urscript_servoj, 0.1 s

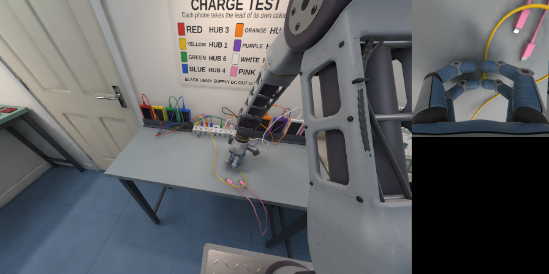R joints -12 39 115 14 36 -151, 707 131 857, -19 11 -98, -86 47 22, 6, tips 19 -13 129, 18 9 129, -18 9 129, -18 -10 129. Torso joints 438. Base. Head 9 42. Camera 281 203 1415, 73 11 -67, 15 -99 0
servoj([-0.2108, 0.6748, 2.0152, 0.2479, 0.6306, -2.6410])
rq_move(242)
set_thumb([0.019, -0.013, 0.129])
set_index([0.018, 0.009, 0.129])
set_middle([-0.018, 0.009, 0.129])
set_ring([-0.018, -0.010, 0.129])
set_torso([0.438])
set_base([0.000, 0.000, 0.0000])
set_head([0.1510, 0.7399])

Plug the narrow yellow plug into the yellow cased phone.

servoj([-0.2197, 0.6732, 2.0294, 0.2547, 0.6180, -2.6393])
rq_move(255)
set_thumb([0.019, -0.012, 0.131])
set_index([0.018, 0.013, 0.131])
set_middle([-0.018, 0.013, 0.131])
set_ring([-0.018, -0.013, 0.131])
set_head([0.1499, 0.7400])
